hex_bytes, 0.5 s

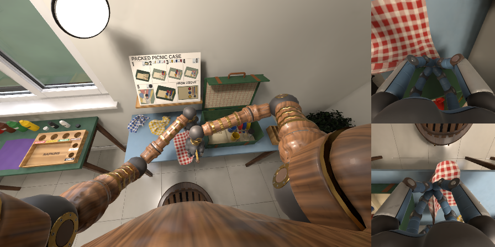R 58 864 308, 0 100 -1, -78 0 63, 6, tips 0 -13 174, 11 -3 173, -1 13 174, -12 1 174. L 35 864 525, 4 96 27, -78 -14 61, 5, tips 0 14 174, 10 3 173, 0 -11 173, -9 -1 172. Base. Camera 1006, 0 84 54, 100 0 0

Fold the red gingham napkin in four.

7DE80C8708117FF7BAFFF80080080080080080080080080080080080083482D8708108287AAFFF800800800800800800800800800800800800800800800
